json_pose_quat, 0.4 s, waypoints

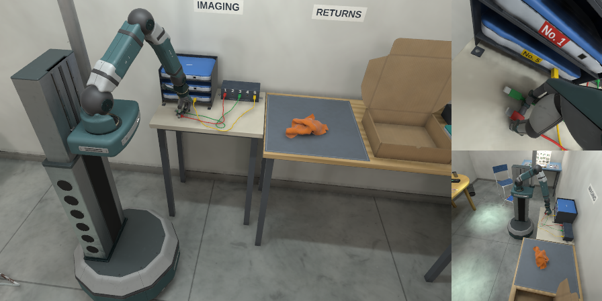R 267 435 804, -13 -33 -94, 39 85 -35, 8, tips 21 19 125, 21 44 117, 5 40 64. Base. Camera 629 -952 1740, -7 77 -64, 99 11 2
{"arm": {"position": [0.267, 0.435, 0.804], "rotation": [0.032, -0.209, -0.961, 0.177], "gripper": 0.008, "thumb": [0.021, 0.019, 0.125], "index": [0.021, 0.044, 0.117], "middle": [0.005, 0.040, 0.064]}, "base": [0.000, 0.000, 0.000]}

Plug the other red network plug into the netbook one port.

{"arm": {"position": [0.267, 0.435, 0.803], "gripper": 0.000, "thumb": [0.020, 0.027, 0.124], "index": [0.020, 0.037, 0.114], "middle": [0.006, 0.041, 0.064]}}
